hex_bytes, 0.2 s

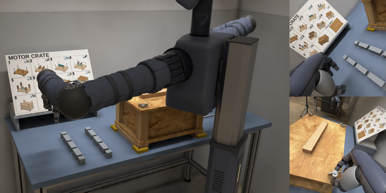R 179 519 1647, 11 95 -28, -94 0 -34, 9, tips 16 29 125, 16 61 126, 7 45 66, -10 42 59, -21 41 53. L -331 555 1212, 0 100 0, 15 0 -99, 26, tips 15 -18 124, 15 -75 125, 6 -43 74, -10 -40 66, -21 -39 60. Base. Camera 737, 2 35 94, 100 -4 0

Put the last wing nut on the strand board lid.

800800800800800800C727FE7947FF8018857FE8007F482680280081B7FA800818800800800800800800B91800800800800800800800800800800800800800800800800800800
